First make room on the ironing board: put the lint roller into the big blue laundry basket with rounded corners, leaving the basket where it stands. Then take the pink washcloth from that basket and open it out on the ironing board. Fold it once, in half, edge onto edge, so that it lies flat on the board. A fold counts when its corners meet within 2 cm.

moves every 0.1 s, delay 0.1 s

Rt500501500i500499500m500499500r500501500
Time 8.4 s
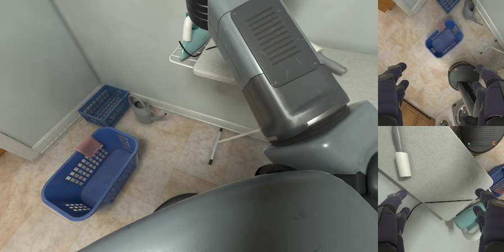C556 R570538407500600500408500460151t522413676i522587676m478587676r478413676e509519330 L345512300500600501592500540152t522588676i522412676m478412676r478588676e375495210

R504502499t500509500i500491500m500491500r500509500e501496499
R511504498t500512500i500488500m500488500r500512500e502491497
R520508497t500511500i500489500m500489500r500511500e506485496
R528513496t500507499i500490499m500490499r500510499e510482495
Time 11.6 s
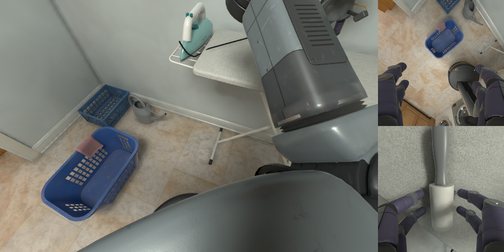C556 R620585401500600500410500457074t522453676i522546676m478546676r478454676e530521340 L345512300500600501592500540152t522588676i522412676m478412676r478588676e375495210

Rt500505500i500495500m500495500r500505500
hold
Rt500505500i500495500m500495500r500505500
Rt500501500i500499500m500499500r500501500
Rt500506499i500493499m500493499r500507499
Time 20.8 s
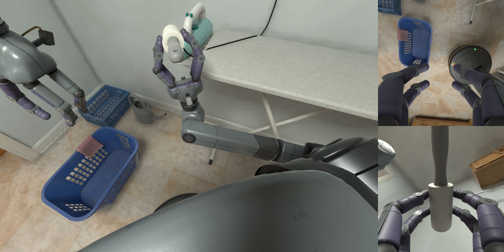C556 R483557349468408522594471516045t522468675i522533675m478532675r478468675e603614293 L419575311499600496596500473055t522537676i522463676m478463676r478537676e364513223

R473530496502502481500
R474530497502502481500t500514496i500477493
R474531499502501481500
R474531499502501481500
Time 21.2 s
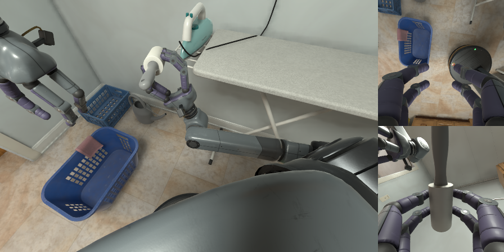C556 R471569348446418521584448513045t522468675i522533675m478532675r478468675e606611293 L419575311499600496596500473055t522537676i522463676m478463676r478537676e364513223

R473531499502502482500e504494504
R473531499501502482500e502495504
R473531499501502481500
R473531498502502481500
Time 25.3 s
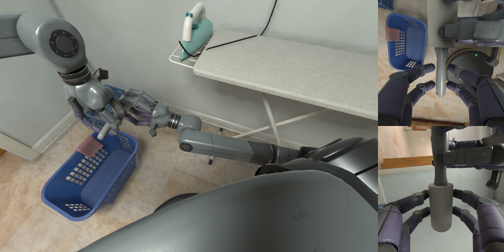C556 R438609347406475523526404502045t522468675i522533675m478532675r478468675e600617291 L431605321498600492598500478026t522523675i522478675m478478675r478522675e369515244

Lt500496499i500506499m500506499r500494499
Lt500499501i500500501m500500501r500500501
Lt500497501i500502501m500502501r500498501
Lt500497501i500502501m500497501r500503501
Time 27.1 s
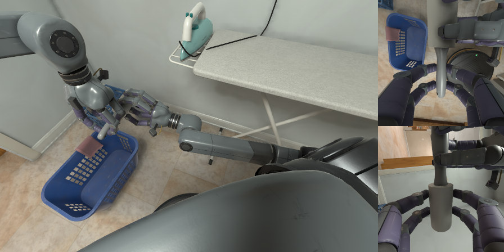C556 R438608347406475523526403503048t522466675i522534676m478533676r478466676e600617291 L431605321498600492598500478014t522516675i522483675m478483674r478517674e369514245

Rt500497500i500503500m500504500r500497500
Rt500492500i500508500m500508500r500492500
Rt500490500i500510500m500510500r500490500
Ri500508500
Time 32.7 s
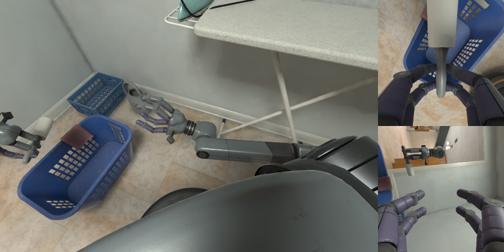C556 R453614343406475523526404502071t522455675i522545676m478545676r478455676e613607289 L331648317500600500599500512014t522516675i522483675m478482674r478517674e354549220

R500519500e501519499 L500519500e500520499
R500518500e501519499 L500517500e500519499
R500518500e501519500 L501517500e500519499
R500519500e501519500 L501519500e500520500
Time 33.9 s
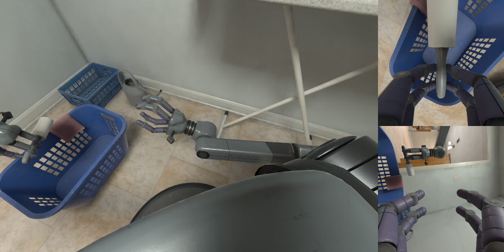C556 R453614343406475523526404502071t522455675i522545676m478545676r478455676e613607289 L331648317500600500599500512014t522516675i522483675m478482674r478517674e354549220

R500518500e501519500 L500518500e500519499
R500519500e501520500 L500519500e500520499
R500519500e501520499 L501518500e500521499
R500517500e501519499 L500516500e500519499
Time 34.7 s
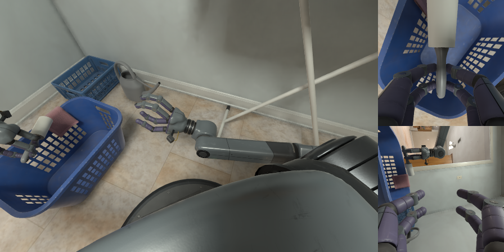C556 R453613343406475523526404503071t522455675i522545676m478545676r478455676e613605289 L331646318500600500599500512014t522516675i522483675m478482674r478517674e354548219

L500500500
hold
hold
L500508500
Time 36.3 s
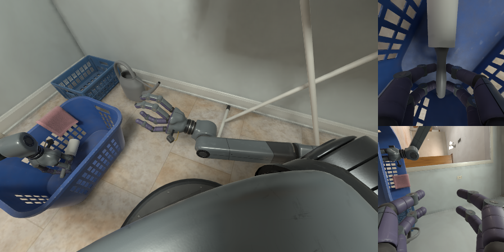C556 R453613343406475523526403502071t522455675i522545676m478545676r478455676e613605289 L334707316501600499599499513014t522516675i522483675m478482674r478517674e360572239

L501539499
L501528500
L501518500
L500508500
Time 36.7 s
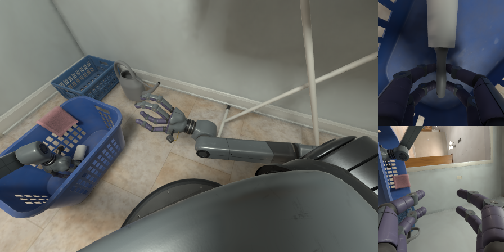C556 R453613343406475523526403502071t522455675i522545676m478545676r478455676e613605289 L334718316501600499599500513014t522516675i522483675m478482674r478517674e365582244

hold
hold
hold
L500500500
L500502500
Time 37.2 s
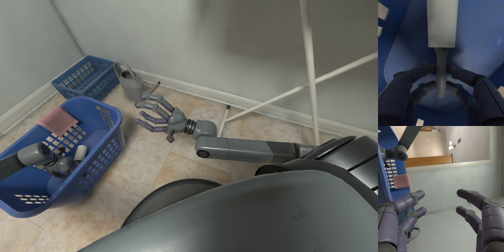C556 R453613343406475523526404502071t522455675i522545676m478545676r478455676e613605289 L334719316500600500599500513014t522516675i522483675m478482674r478517674e365582243

L500504500
L500504500
L500504500
L500505500
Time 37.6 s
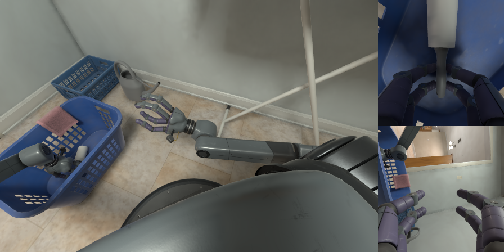C556 R453613343406475523526404502071t522455675i522545676m478545676r478455676e613605289 L334720316500600500599500513014t522516675i522483675m478482674r478517674e366584244

L500505500
L500504500
L500504500
L500506500
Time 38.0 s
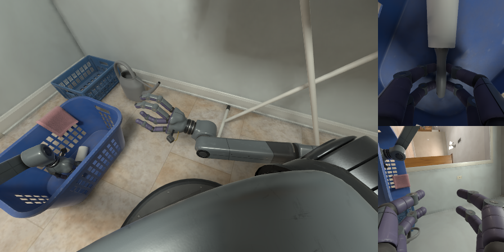C556 R453613343406475523526404502071t522455675i522545676m478545676r478455676e613605289 L334723316500600500599500513013t522516675i522483675m478482675r478517674e367585245

L500506500
L501499499
hold
hold
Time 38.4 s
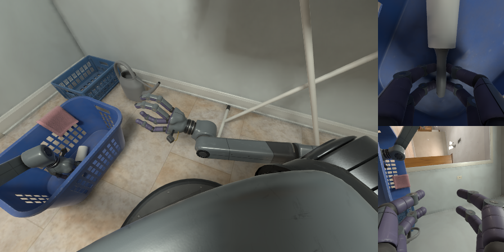C556 R453613343406475523526404502071t522455675i522545676m478545676r478455676e613605289 L334722316500600501599500513013t522516675i522483675m478482675r478517675e367585244

hold
hold
L500501500
Lt500488495i500520492m500517493r500484494
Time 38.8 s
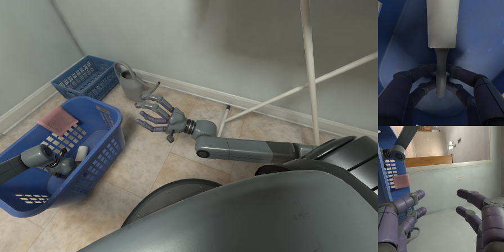C556 R453613343406475523526404502071t522455675i522545676m478545676r478455676e613605289 L334722316500600500599500513013t522516675i522483675m478482675r478517675e367585245

Lt500497499i500505499m500504499r500496499
Lt500501500i500499500m500499500r500501500
Lt500502500i500498500m500498500r500502500
Lt500503500i500497500m500497500r500503500
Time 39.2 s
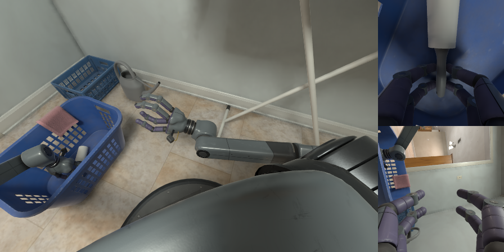C556 R453613343406475523526404502071t522455675i522545676m478545676r478455676e613605289 L334723316500600500599500513017t522517675i522481675m478480676r478519675e367585245

Lt500506500i500495500m500495500r500505500
Lt500511500i500490500m500491500r500510500
hold
Lt500506501i500494501r500506501
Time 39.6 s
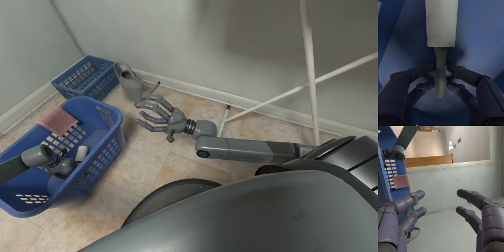C556 R453613343406475523526404502071t522455675i522545676m478545676r478455676e613605289 L334723316500600500599500513036t522528675i522473675m478472675r478527675e367586245

hold
L500497500
L500491500
L500482501
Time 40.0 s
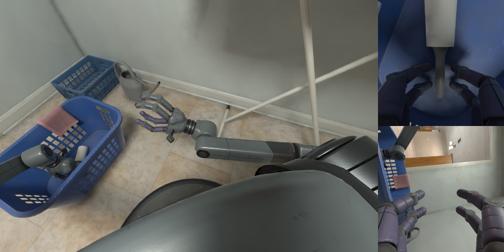C556 R453613343406475523526404502071t522455675i522545676m478545676r478455676e613605289 L334722316500600500599500513041t522530676i522470676m478471675r478530676e366584244

L500471502501499500500
L501465505502496501500t500502500i500498500m500497501r500502500
L502468513505492504500
L504474519507489506500m500498500
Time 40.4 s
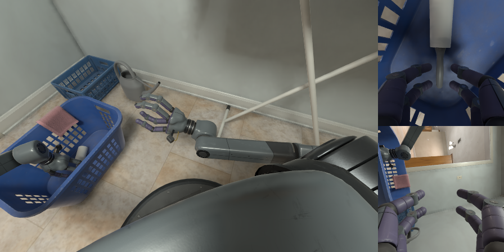C556 R453613343406475523526404502071t522455675i522545676m478545676r478455676e613605289 L334709318498600503598502517043t522531676i522469676m478469676r478531676e360573239

L504481521508487506500
L504485522509487506500
L504488522509487506500
L505487522509486506500
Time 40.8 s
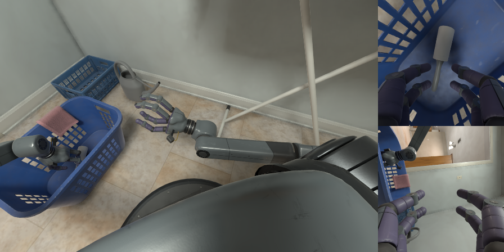C556 R453613343406475523526404502071t522455675i522545676m478545676r478455676e613605289 L336700330485598516592508539045t522532676i522468676m478468676r478532676e359567239

L505487522509486507500e501492508
L504487522508487507500
L505488522508487507500
L505488523509486507500e504498511
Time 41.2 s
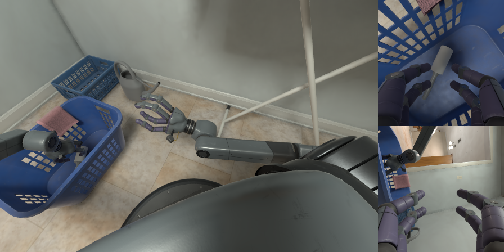C556 R453613343406475523526404502071t522455675i522545676m478545676r478455676e613605289 L337695338473593523582510556045t522532676i522468676m478468676r478532676e360563244

L505488522509486507500e505502512
L504488522509486507500e506500514
L505487523509487507500e508499519
L505488522509487507500
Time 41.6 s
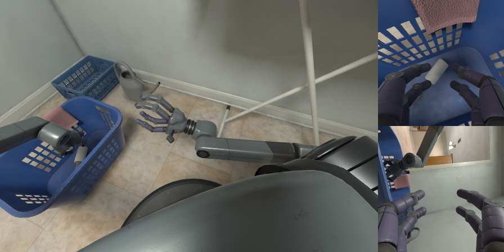C556 R453613343406475523526404502071t522455675i522545676m478545676r478455676e613605289 L339689349458586529567509573045t522532676i522468676m478468676r478532676e363564250

L505488523509486507500
L504489522508487507500
L504489520508488506500
L503490516507490505500
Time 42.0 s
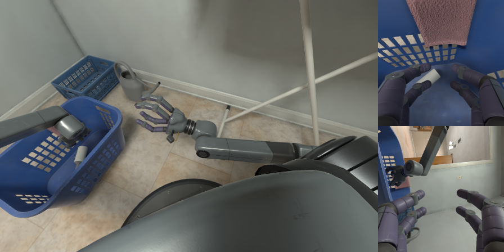C556 R453613343406475523526404502071t522455675i522545676m478545676r478455676e613605289 L340684359444577530551504586045t522532676i522468676m478468676r478532676e368565259

L503494511504493504500
L502496507503496503500
L501498504
hold
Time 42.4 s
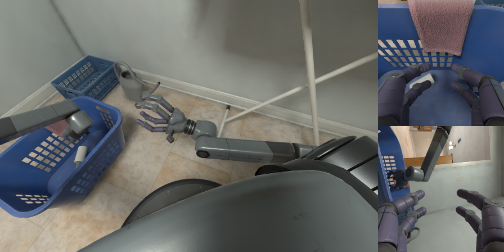C556 R453613343406475523526404502071t522455675i522545676m478545676r478455676e613605289 L341681363437572529542500591045t522532676i522468676m478468676r478532676e370566263

hold
L495503502
L489505505
L485507507
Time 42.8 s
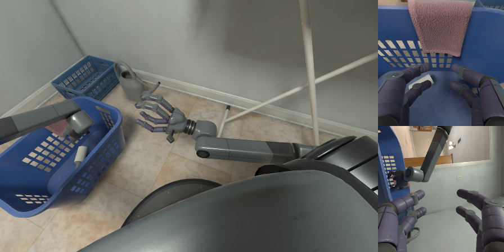C556 R453613343406475523526404502071t522455675i522545676m478545676r478455676e613605289 L339682364437572529542500591045t522532676i522468676m478468676r478532676e371567264

L483508508
L481509509
L482509509
L483508508500500500500
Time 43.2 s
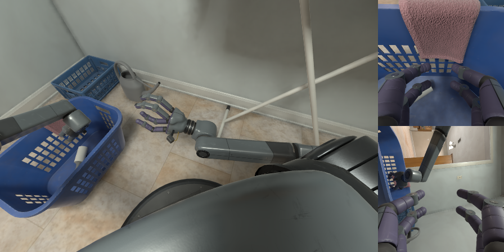C556 R453613343406475523526404502071t522455675i522545676m478545676r478455676e613605289 L330687368437572529542501591045t522532676i522468676m478468676r478532676e375572267

L485507507
L487504505
L491502504
L493501504
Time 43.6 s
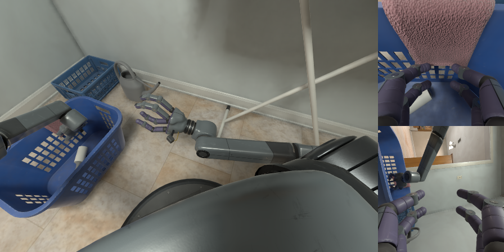C556 R453613343406475523526404502071t522455675i522545676m478545676r478455676e613605289 L325689371437572529542501591045t522532676i522468676m478468676r478532676e378576269

L493501503
L496501502
hold
hold
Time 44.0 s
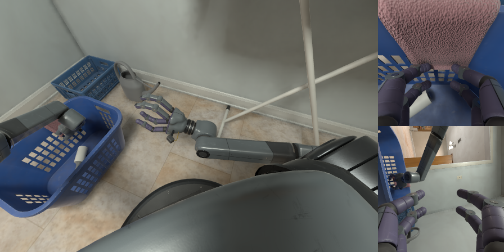C556 R453613343406475523526404502071t522455675i522545676m478545676r478455676e613605289 L323689372437572529542501591045t522532676i522468676m478468676r478532676e379577270

L499500500t500495500i500504500m500504500r500495500
Li500505500
Lt500495500i500505500m500505500r500495500
Lt500498499m500502499r500497499
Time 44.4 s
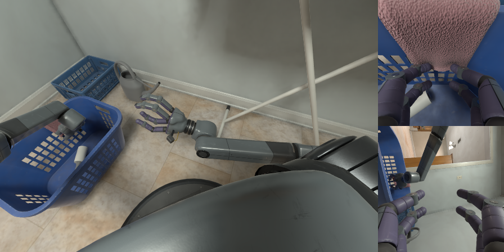C556 R453613343406475523526404502071t522455675i522545676m478545676r478455676e613605289 L323689372437572529542501591038t522528676i522471676m478471676r478528676e379577270

Lt500494498i500508498m500508498r500491498
Lt500490497i500514496m500513496r500486496
Lt500490497i500515495m500514496r500486495
Lt500492498i500511497m500511497r500489497
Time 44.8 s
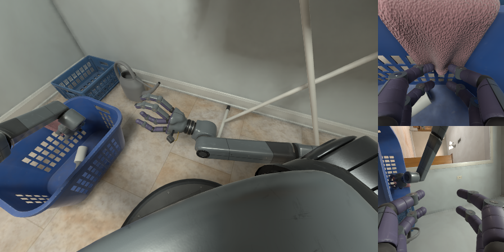C556 R453613343406475523526404502071t522455675i522545676m478545676r478455676e613605289 L323689372437572529542501591019t522520674i522481673m478482673r478517673e379577270

Lt500494499i500507498m500507499r500493498
Lt500495499i500506499
Lt500494499i500506499m500504500r500496500
Li500507499
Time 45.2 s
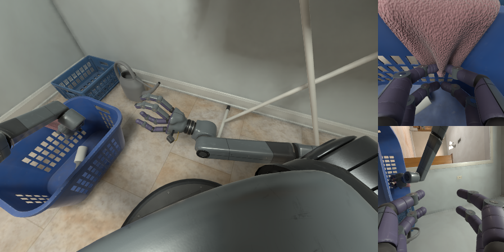C556 R453613343406475523526404502071t522455675i522545676m478545676r478455676e613605289 L323689372437572529542500591008t522514674i522487673m478491672r478507672e379577270

Lt500494499i500507498m500504499r500496500
Lt500493498i500508497m500504499r500496499
Li500509497m500505499r500495499
L500499500t500492497
L504495498t500492498m500505498r500495498
L509489496i500510497m500506498
L512483495r500494498
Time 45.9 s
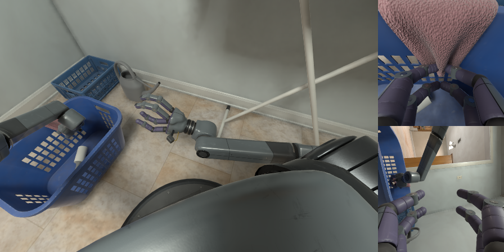C556 R453613343406475523526404502071t522455675i522545676m478545676r478455676e613605289 L325687371437572529542500591007t522513675i522487674m478491672r478507672e377574268

L512479494t500492497i500512496m500507498
L510475495t500491497r500493498
L507470497m500507497
L503462499i500512496
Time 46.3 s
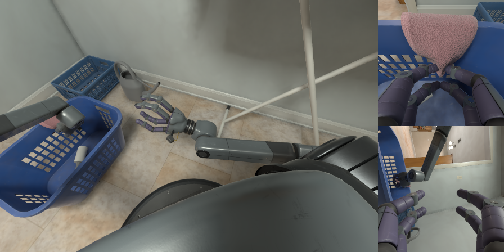C556 R453613343406475523526404502071t522455675i522545676m478545676r478455676e613605289 L330676369437572529542500591007t522513675i522487674m478492673r478507673e371566263

L500455500t500490496i500513495m500508497r500492497e489474490
L499451500
L500449501
L500449501
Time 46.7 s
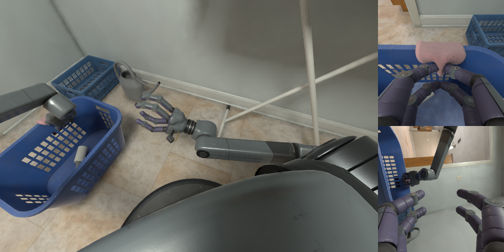C556 R453613343406475523526404502071t522455675i522545676m478545676r478455676e613605289 L330654369437572529542500591007t522513675i522487674m478491673r478506673e366554257

L500449501
L499449500m500509496
L500449500
L500449501e497481490
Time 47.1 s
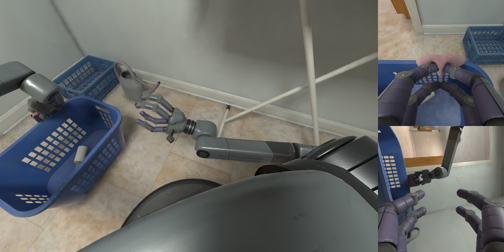C556 R453613343406475523526404502071t522455675i522545676m478545676r478455676e613605289 L330631369437572529542500591007t522513675i522487674m478492673r478506673e363546251

L500451500e499479493
L500456500e499484493
L499462500e499489494
L499473500e500491496
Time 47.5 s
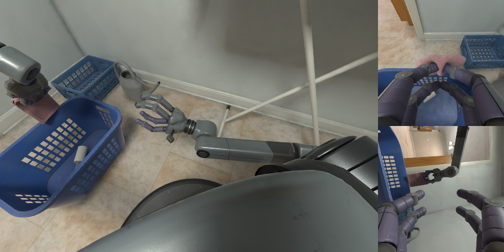C556 R453613343406475523526404502071t522455675i522545676m478545676r478455676e613605289 L330613369437572529542500591007t522513675i522487674m478492673r478506673e362538247

L500482501
L500491501
hold
hold
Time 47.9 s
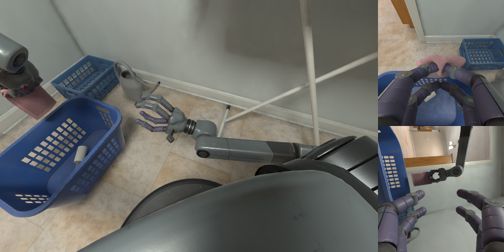C556 R453613343406475523526404502071t522455675i522545676m478545676r478455676e613605289 L330606369437572529542500591007t522513675i522487674m478492673r478506673e362537247

hold
hold
hold
hold
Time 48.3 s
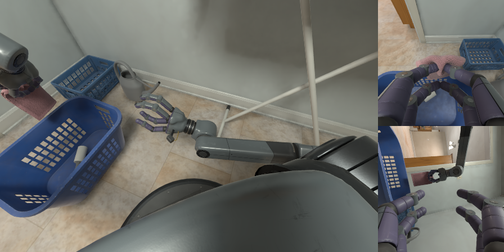C556 R453613343406475523526404502071t522455675i522545676m478545676r478455676e613605289 L330606369437572529542500591007t522513675i522487674m478492673r478506673e362537247

hold
hold
hold
hold
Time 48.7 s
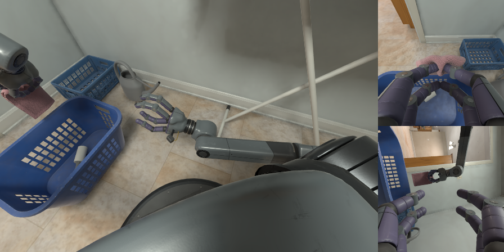C556 R453613343406475523526404502071t522455675i522545676m478545676r478455676e613605289 L330606369437572529542500591007t522513675i522487674m478492673r478506673e362537247

hold
hold
hold
hold
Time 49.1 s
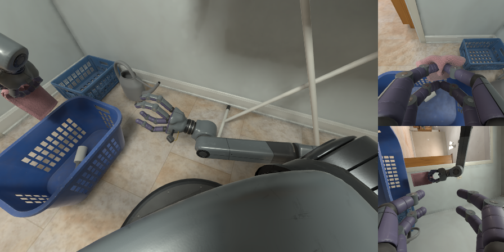C556 R453613343406475523526404502071t522455675i522545676m478545676r478455676e613605289 L330606369437572529542500591007t522513675i522487674m478492673r478506673e362537247

hold
hold
hold
hold
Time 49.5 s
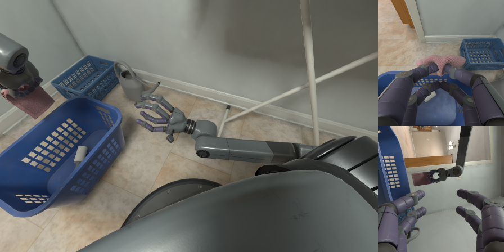C556 R453613343406475523526404502071t522455675i522545676m478545676r478455676e613605289 L330606369437572529542500591007t522513675i522487674m478492673r478506673e362537247

hold
hold
hold
hold
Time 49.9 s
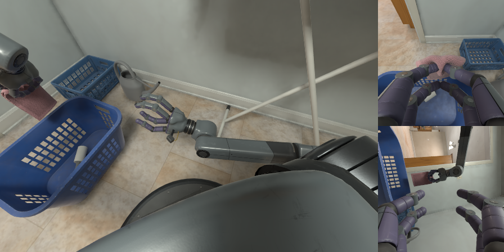C556 R453613343406475523526404502071t522455675i522545676m478545676r478455676e613605289 L330606369437572529542500591007t522513675i522487674m478492673r478506673e362537247

hold
hold
hold
hold
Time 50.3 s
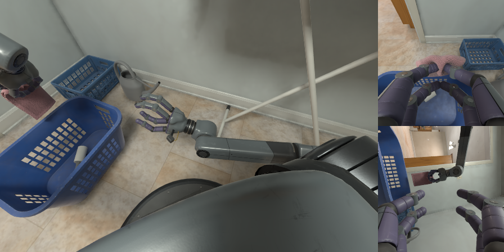C556 R453613343406475523526404502071t522455675i522545676m478545676r478455676e613605289 L330606369437572529542500591007t522513675i522487674m478492673r478506673e362537247

hold
hold
hold
hold
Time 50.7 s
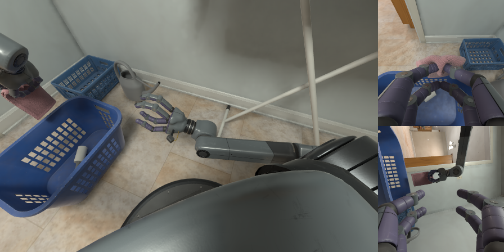C556 R453613343406475523526404502071t522455675i522545676m478545676r478455676e613605289 L330606369437572529542500591007t522513675i522487674m478492673r478506673e362537247

hold
hold
hold
hold
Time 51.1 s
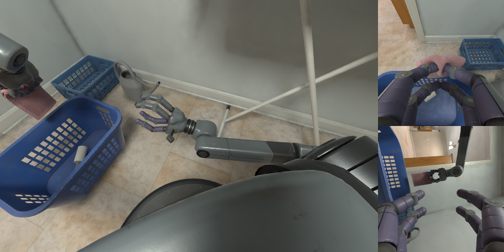C556 R453613343406475523526404502071t522455675i522545676m478545676r478455676e613605289 L330606369437572529542500591007t522513675i522487674m478492673r478506673e362537247

hold
hold
hold
hold
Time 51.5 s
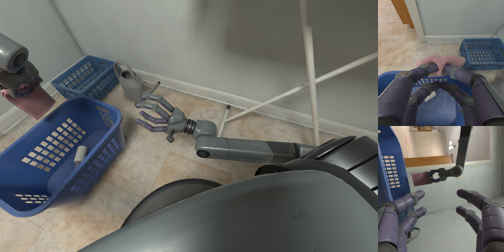C556 R453613343406475523526404502071t522455675i522545676m478545676r478455676e613605289 L330606369437572529542500591007t522513675i522487674m478492673r478506673e362537247

R500499500 L500499500
R500497500e500497500 L500497500e500497500
R500494500e500493500 L500493500e500494500
R500491500e500490500 L500490500e500491500
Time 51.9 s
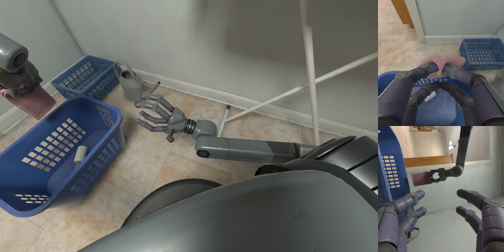C556 R453613343406475523526404502071t522455675i522545676m478545676r478455676e613605289 L330606369437572529542500591007t522513675i522487674m478492673r478506673e362536247

R500488500e500487500 L500488500e500488500
R500485500e500484500 L500485500e500484500
R500482500e500481500 L500482499e500481500
R500479500e500479500 L500479500e500479500
